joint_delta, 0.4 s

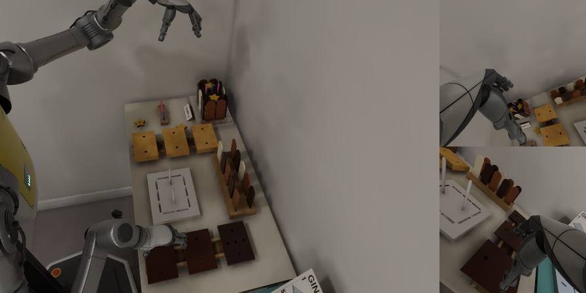R joints -4 35 -50 133 -18 -83 62, 404 -194 104, 6 -2 -100, 99 -9 6, 104, tips 9 -10 133, 25 112 135, 6 113 135, -11 113 131. L joints 65 49 -20 115 58 -116 52, 646 250 568, 0 0 -100, -100 0 0, 104, tips 9 10 133, 25 -112 135, 6 -113 135, -11 -113 131. Torso joints 928. Base. Camera 314 -623 1105, 34 56 -75, 90 -44 8

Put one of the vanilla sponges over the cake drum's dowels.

R488486502500503458535500t500500500i500500500m500500500r500500500 L499500500500499501500500 T501 B500500500
